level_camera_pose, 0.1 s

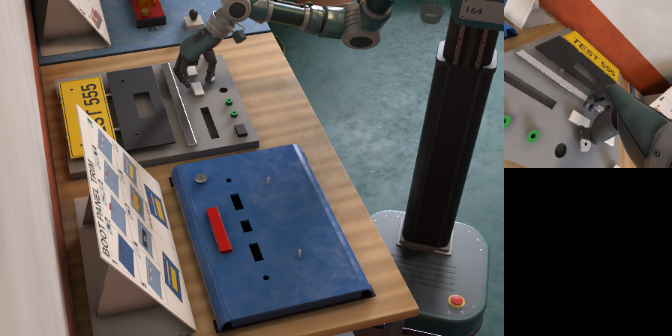R -127 1208 1624, -1 100 -1, -96 -1 -28, 37, tips 15 20 124, 23 73 125, 6 73 126, -10 41 66, -21 39 60. Base. Camera 1271, 1 68 73, 100 -1 0
R468802656499600499404499472037t500500500i500500500m500500500r500500500l500500500 B500500500

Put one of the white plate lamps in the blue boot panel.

R468805656499600499404499472038r500500499
